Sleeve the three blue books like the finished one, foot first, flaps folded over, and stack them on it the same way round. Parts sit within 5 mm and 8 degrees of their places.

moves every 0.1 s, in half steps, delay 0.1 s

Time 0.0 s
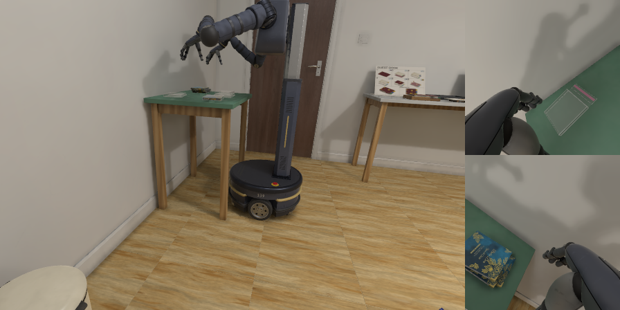C519 R462487755500600500403500523096t515488623i521606624m504606625r487607622l472604602e550481772 L437484646500600500597500477096t515512623i521394624m504394625r487393622l472396602e471462564

hold
B495500496
B482500485
B466501472
R512494500 B456501464
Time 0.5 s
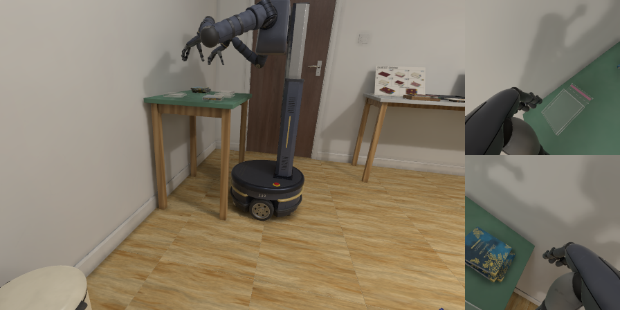C519 R472488758501600500404501527096t515488623i521606624m504606625r487607622l472604602e562481771 L442485649501600500596499473096t515512623i521394624m504394625r487393622l472396602e475462566

R516494501 L514492501 B456501465
B464501471
B480500483
R484506499 L486508499
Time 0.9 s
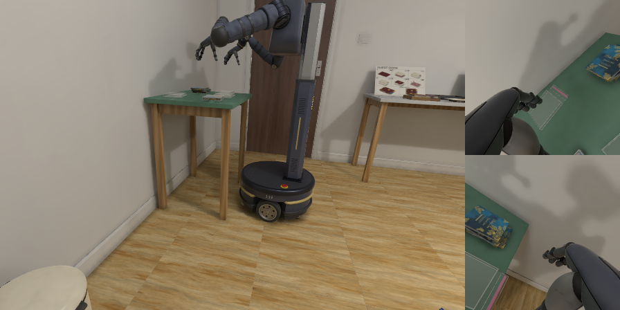C519 R499486761499600500406499535096t515488623i521606624m504606625r487607622l472604602e584481767 L460483656499600500594501465096t515512623i521394624m504394625r487393622l472396602e481462570

hold
hold
hold
hold
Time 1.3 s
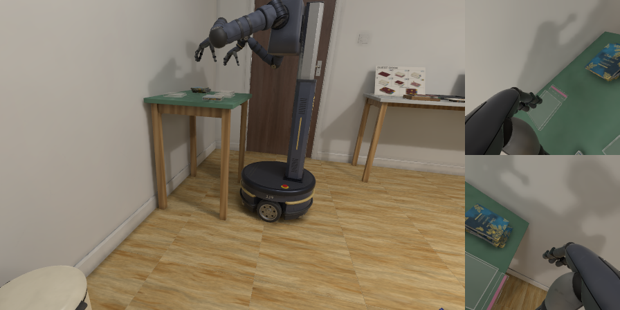C519 R496487761500600500406500535096t515488623i521606624m504606625r487607622l472604602e586481767 L458485656500600500594500465096t515512623i521394624m504394625r487393622l472396602e482462570

hold
hold
hold
hold
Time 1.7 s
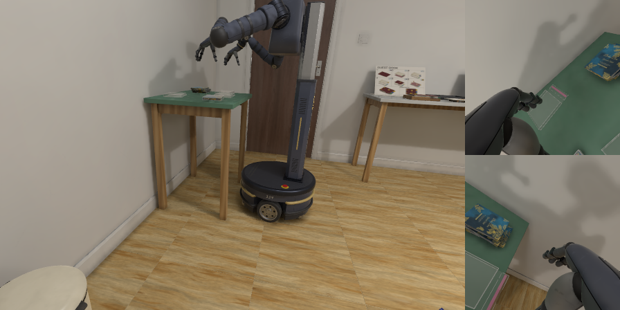C519 R497487761500600500406500535096t515488623i521606624m504606625r487607622l472604602e586481767 L458484656500600500594500465096t515512623i521394624m504394625r487393622l472396602e482462570

hold
Lm500502500
Li498500500m500519499r500511501l500502501
Li496500500m500544485r500542494l502524507
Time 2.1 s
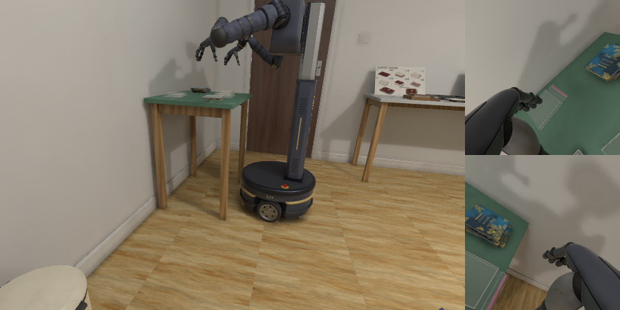C519 R497487761500600500406500535096t515488623i521606624m504606625r487607622l472604602e586481767 L458484656500600500594500465096t515512623i521394624m504400625r488396622l472396603e482462570

Li495500500m501554462r502563467l506554496
Lm502539457r503549448l507560468
Li498500500m502516471r502521458l504536455
Ll501510466
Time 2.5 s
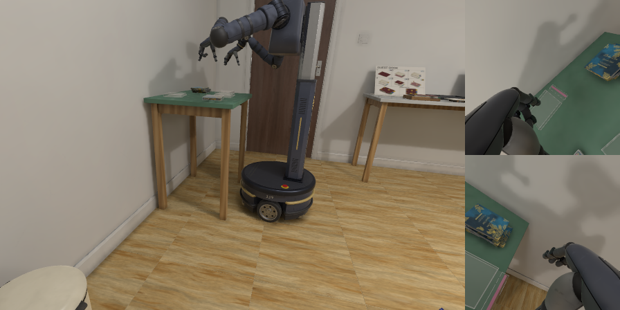C519 R497487761500600500406500535096t515488623i521606624m504606625r487607622l472604602e586481767 L459484656500600500594500465072t515512623i516396624m505455584r490460579l478460585e482462570

Lm500501494l500500487
Rt500501500i500499500m500499500r500499500 Lt500499500i500501500m500500495r500499495l501499494
R493504495t500509501i500491501m500491500r500491500l500493504 L503506508t500491501i500509501r500499496
R482512489498496500500i500492501m500488500r500488500l500491505 L508516519502500500500t500486501i500512501
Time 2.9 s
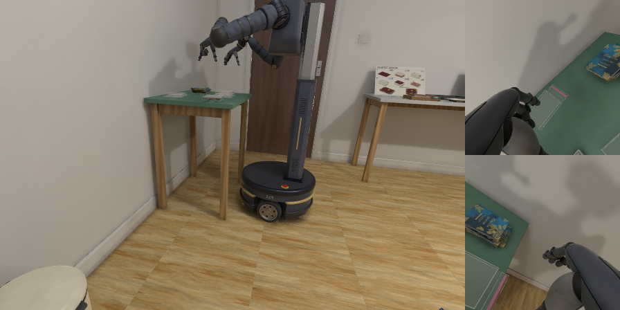C519 R496487760500600500406500535096t515491624i521602625m504603625r488603622l472603603e586482767 L459485656500600500594500465066t515509624i515398625m506456574r490460567l479461560e482462570

R464526478494492501500t500508501i500494501m500490500 L515532536504498499500t500485501i500514501
R445538465492490503500t500505500i500495500r500496500 L522548553506498499500t500492501i500508501r500500499
R429546458492488503500t500507501i500496500m500499500 L526558566508498499500t501477499i501524499m500500497r500500497l500500498
R425552455491486504500t500519501i500491501m500497500 L529562572508498499500t500491500i500508500m500500499r500500499l500500499
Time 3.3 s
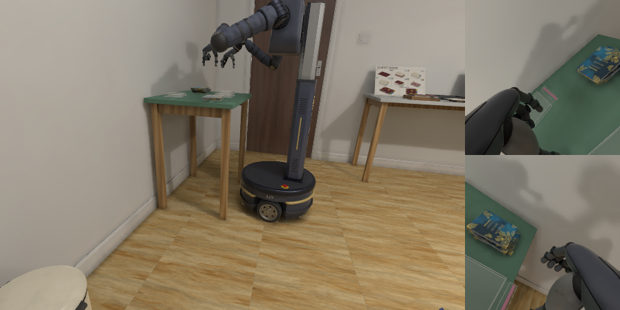C519 R485495754499600495404501528078t515501624i521593626m504594625r488594622l472595607e578485762 L463494667501600504594500467039t515491625i516417626m506456573r490460565l479461559e483469579

R422552453491486504500t500499500i500500499m500499500 L530564576510496498500t501479497i501519497m500500498r500499498l500499498
R424552453491488506500t500494499i500502499 L530566576510496498500t499510500i499488500m500500502r500500502l500500501e516540556
R424552453491488506500m500501500 L532566574508498501500e518536556
R422552451491486506500 L532564574508498501500e522536555
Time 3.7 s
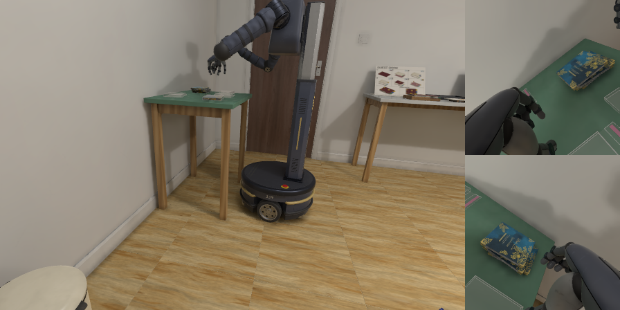C519 R471505744498599488402500519075t515502625i521593625m504592625r488594622l472595607e570489756 L469507681502600510595501469030t515484624i515421625m506456573r490460565l479461558e485476588

R422552451491486504500 L532564575510498498500i500496500e526536556
R422552453489486504500 L530564576510496498500e529534558
R425552455489488506500 L529564572510496498500
R429550456491488506500 L529560568508498499500
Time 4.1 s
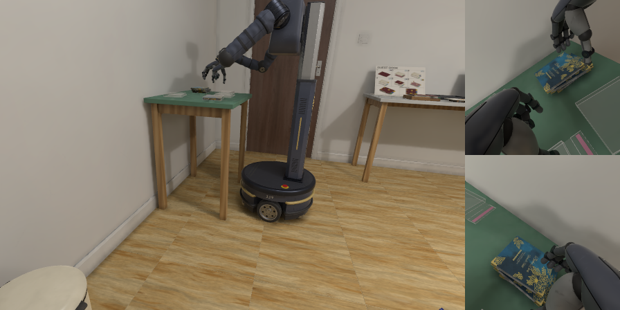C519 R454516734497598480400499508078t515500624i521593625m504593625r488594622l472595607e558490748 L476521698503599516596502471044t515493625i515412625m506456574r490460566l479461559e491484601

R443540464493490505500 L525548557508498501500
R459526475494494503500 L517534540
R477514486498496502500 L508518521
L503506508502500500500
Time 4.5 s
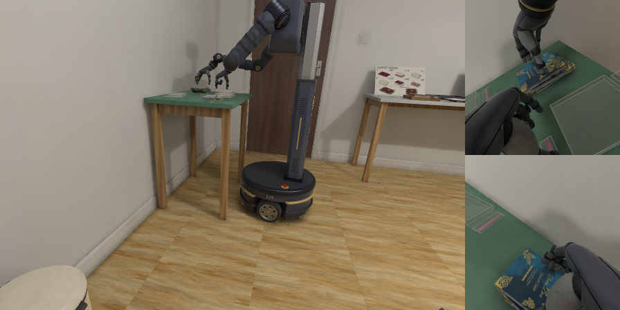C519 R442524727497597475400497501078t515500624i521593625m504593625r488594622l472595607e547488740 L480530709503598520596503472044t515493624i515413625m506456574r490460566l479461559e498489612

hold
hold
R500500500i500501500m500502500r500502500l500502499
Ri500504500m500515499r500512499l499511494
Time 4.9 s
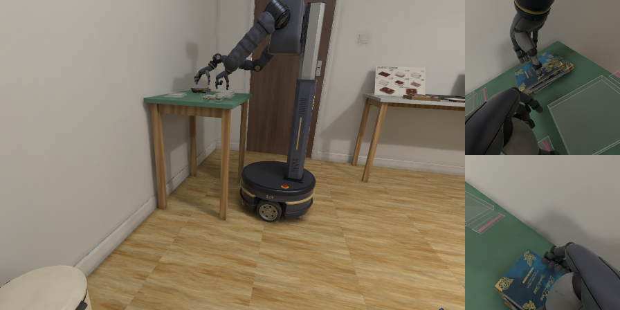C519 R442524726496597476400496501078t515500624i521593625m504593625r488594622l472595607e547488740 L480530710503598521596503472044t515493624i515413625m506456574r490460566l479461559e498489611

Ri502519495m500519497r498519496l498509495
Ri502519495m500519496r498519494l496508495
Ri502518493m500517495r498517493l496508494
Ri501516492m500512497r499512495l496510493
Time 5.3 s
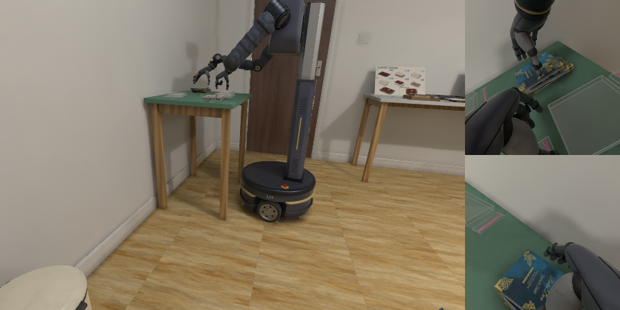C519 R442524726496597476400496501096t515500624i523612620m504615622r486615617l469606601e547488740 L480530710503598521596503472044t515493624i515413625m506456574r490460566l479461559e498489611

Ri501513493m500509498r499508497l496511491
Ri501508495m500506499r500506497l497509492
Ri500505497m500506499r500505497
Rm500506498r500504498l499504495
